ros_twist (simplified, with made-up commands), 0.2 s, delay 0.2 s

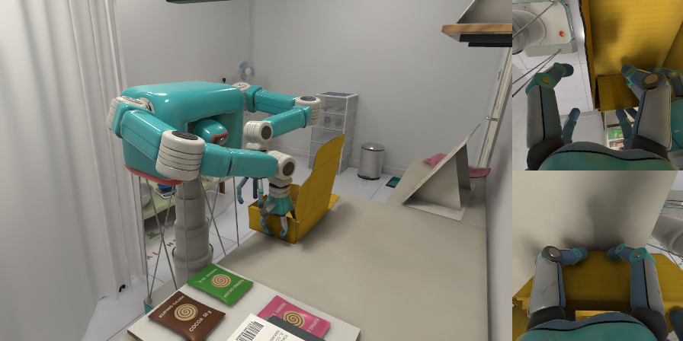R 453 -91 821, 0 9 -100, -74 67 6, 44, tips 0 -28 120, 26 0 120, 0 29 122, -28 0 121. L 355 -59 882, 11 -13 -99, 75 66 -1, 89, tips 0 51 123, 51 0 124, 0 -51 123, -52 0 124. Base. Camera 857 -855 1327, -51 79 -34, 84 55 2

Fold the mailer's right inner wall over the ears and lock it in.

right_twist: {linear: {x: 0.000, y: -0.003, z: 0.000}, angular: {x: 0.00, y: 0.00, z: 0.00}}
right_gripper: {position: 0.029}
right_thumb: {thumb_x: 0.000, thumb_y: 0.000, thumb_z: 0.000}
right_index: {index_x: 0.000, index_y: 0.000, index_z: 0.000}
right_middle: {middle_x: 0.000, middle_y: 0.000, middle_z: 0.000}
right_ring: {ring_x: 0.000, ring_y: 0.000, ring_z: 0.000}
left_twist: {linear: {x: 0.000, y: 0.000, z: 0.000}, angular: {x: 0.00, y: 0.00, z: 0.00}}
left_gripper: {position: 0.089}
left_thumb: {thumb_x: 0.000, thumb_y: 0.000, thumb_z: 0.000}
left_index: {index_x: 0.000, index_y: 0.000, index_z: 0.000}
left_middle: {middle_x: 0.000, middle_y: 0.000, middle_z: 0.000}
left_ring: {ring_x: 0.000, ring_y: 0.000, ring_z: 0.000}
cmd_vel: {linear: {x: 0.000, y: 0.000}, angular: {z: 0.00}}
